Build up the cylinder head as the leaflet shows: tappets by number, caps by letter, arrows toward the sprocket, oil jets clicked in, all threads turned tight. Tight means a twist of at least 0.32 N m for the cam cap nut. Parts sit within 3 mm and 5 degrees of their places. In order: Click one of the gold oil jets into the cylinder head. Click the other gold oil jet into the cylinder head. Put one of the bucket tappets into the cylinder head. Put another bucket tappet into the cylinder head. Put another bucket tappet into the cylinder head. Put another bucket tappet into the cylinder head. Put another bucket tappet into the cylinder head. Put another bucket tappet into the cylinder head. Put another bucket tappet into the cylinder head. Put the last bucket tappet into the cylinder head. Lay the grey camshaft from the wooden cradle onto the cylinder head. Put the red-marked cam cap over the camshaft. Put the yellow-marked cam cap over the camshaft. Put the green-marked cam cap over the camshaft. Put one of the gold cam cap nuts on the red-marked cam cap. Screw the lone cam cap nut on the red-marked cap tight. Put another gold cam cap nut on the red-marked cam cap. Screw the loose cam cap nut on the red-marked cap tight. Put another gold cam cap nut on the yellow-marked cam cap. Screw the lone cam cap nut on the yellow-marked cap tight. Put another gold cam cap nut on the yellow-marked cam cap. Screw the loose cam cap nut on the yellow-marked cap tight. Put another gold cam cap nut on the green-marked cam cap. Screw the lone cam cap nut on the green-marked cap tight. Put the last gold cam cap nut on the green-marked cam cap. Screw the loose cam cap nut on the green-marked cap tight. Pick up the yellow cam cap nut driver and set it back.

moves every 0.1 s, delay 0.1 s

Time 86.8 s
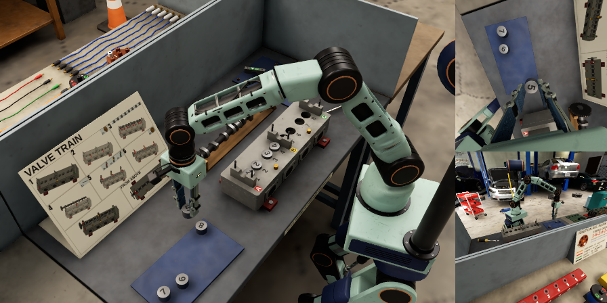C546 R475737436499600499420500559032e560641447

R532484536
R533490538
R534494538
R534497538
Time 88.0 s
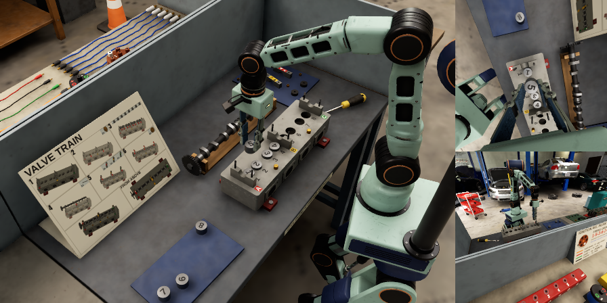C546 R518729488499600500420500559032e595628458

R534498539
R534499539
R534502538
R532507537
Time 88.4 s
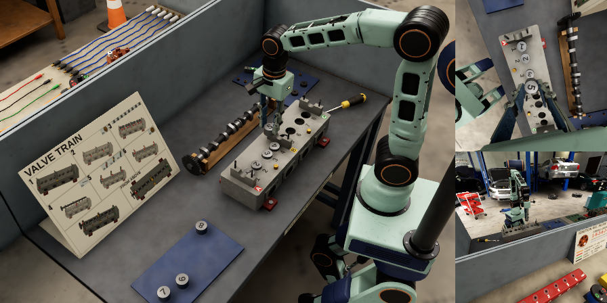C546 R533729506500600500420500559032e600627459

R528520532
R521532525
R513536514
R506533506
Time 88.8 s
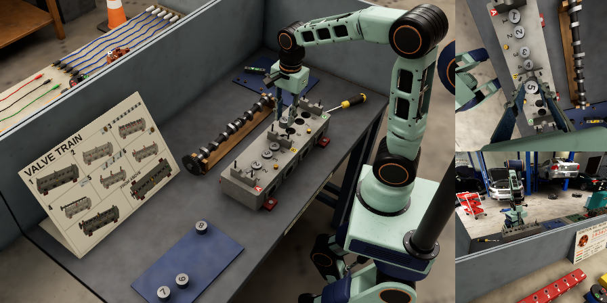C546 R544742519500600499420501559032e595628463

R501522502
R500514500
R500506499
hold
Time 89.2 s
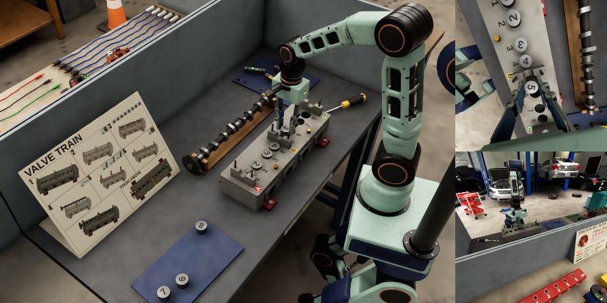C546 R544748520500600500420500559032e591629465

hold
hold
hold
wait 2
R498504500
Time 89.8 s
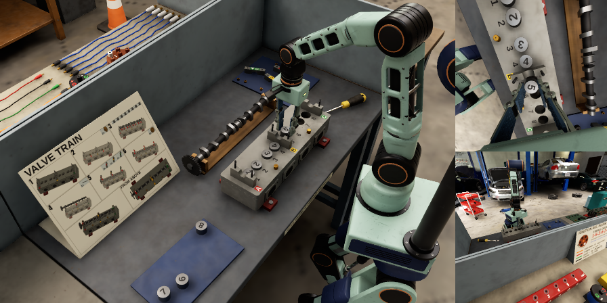C546 R544749519500600500420500559032e591629465

R497508500
R498509500
R499508500
R500507500
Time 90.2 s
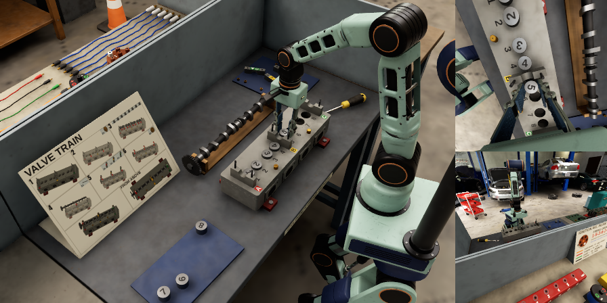C546 R543752519500600500420500559032e588630466

R500507500
R500507500
R500506500
hold
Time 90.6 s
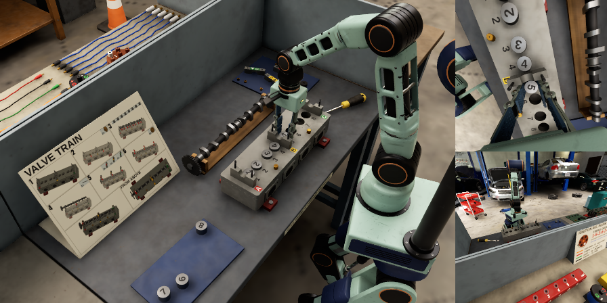C546 R543755519500600500420500559032e587630467

hold
hold
R500500500500500500513
hold
hold
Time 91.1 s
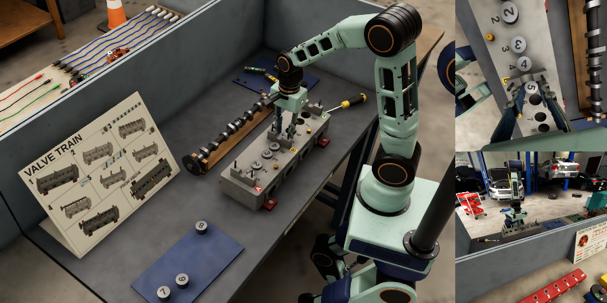C546 R543755519500600500420500559034e587630467

hold
hold
hold
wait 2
R500491500
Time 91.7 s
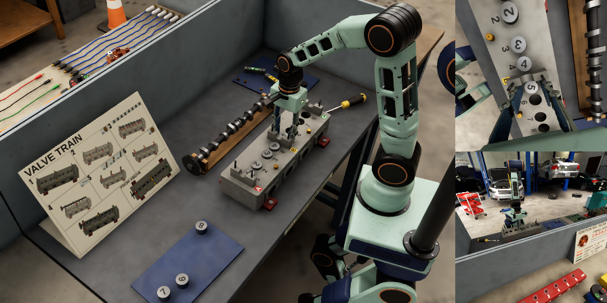C546 R543755519500600500420500559045e587630467

R500481500
R499469499
R498461497
R494456491
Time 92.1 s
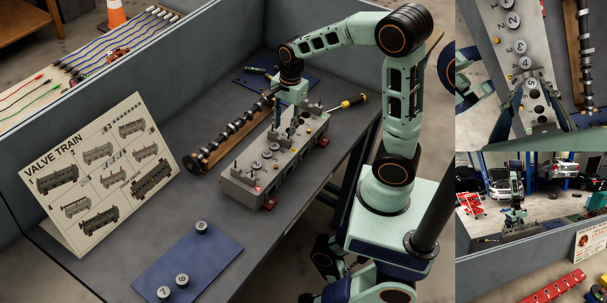C546 R543743519500600501420500559045e594628463

R490453485
R484459476
R479468468
R474482461
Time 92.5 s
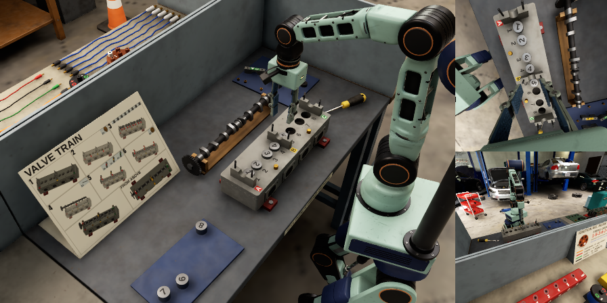C546 R537725508500600501420499560045e603627458

R472494457
R471504456
R471510457
R472514457
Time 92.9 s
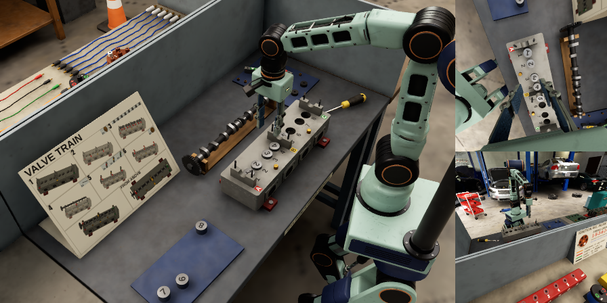C546 R524725489500600501420500559045e601627456

R473515458
R472515458
R471515457
R472516457
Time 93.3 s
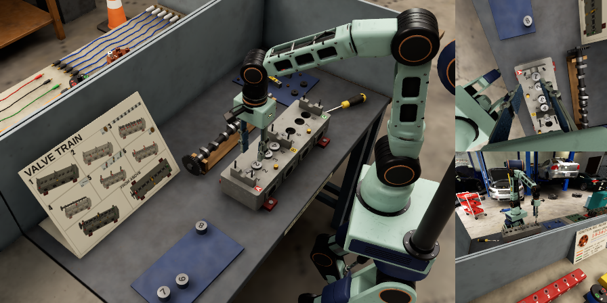C546 R512732470501600500420500559045e592628455

R473516458
R473515458
R472516457
R472516458
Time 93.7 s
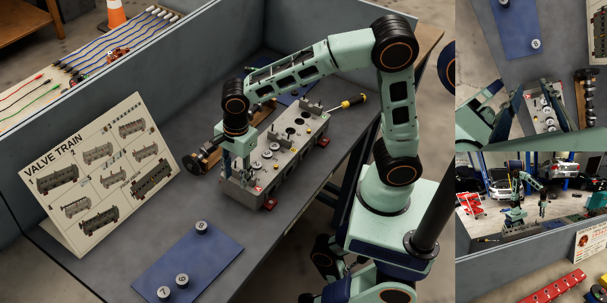C546 R501739451501600500420500559045e580631452

R472516458
R472516457
R473515458
R472515458
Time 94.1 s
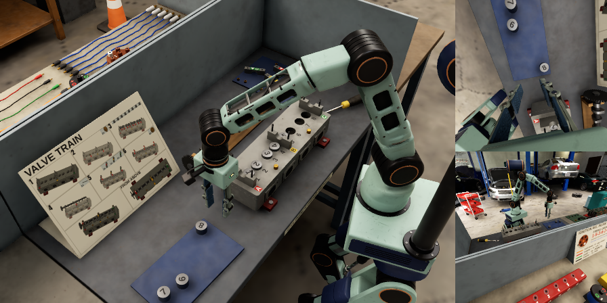C546 R489746432501600500420500560045e566638447

R472516458
R472516458
R472515458
R472516458
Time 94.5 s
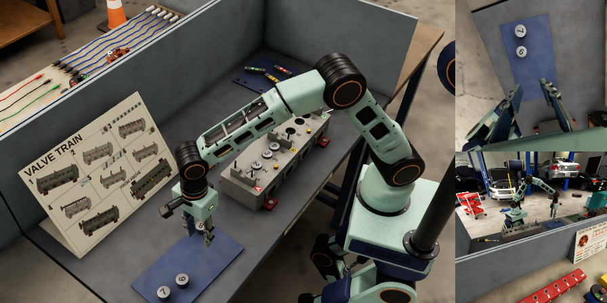C546 R477753412501600500420501559045e553648438

R474517461
R480521471
R488525483500500501500e484519492
R495521493
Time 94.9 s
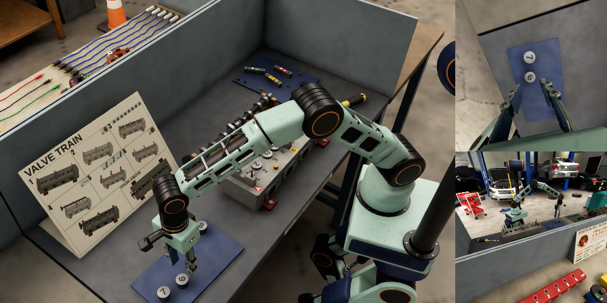C546 R469762399501600500420500559045e543659430

R498514499
R500506500
hold
hold
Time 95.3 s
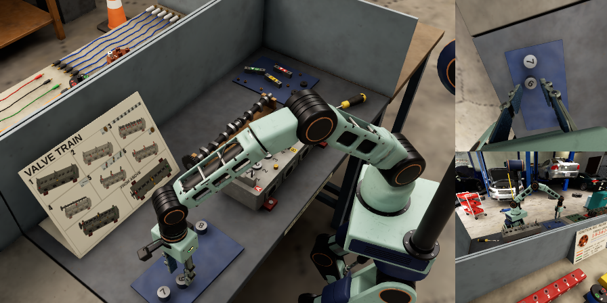C546 R469766398500600500420500559045e542660430

R500500500
hold
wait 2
R500507500
R500514499
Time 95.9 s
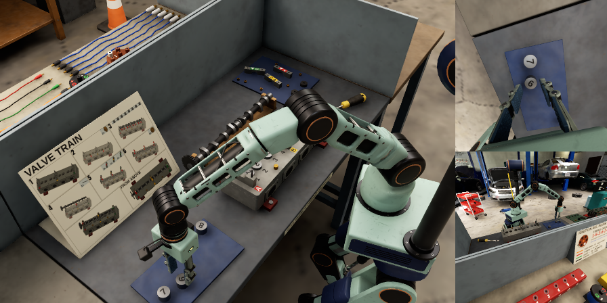C546 R469767398500600500420500559045e542660430

R500515499
R500511499
R500505500
hold
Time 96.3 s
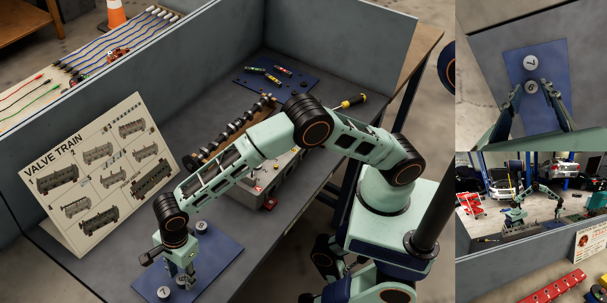C546 R469772398500600500420500559045e541662429

hold
R500500500500500500479
hold
hold
hold
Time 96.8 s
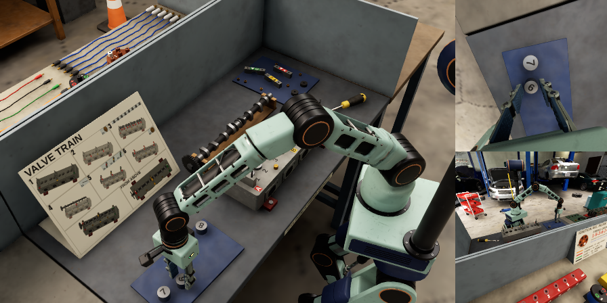C546 R469772398500600500420500559033e541662429

hold
hold
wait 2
R500490500
R500478501
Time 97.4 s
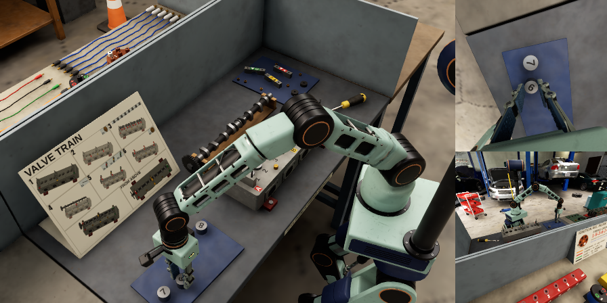C546 R469771398500600500420500559032e541662429

R501463503
R504454506
R508450511
R511453517
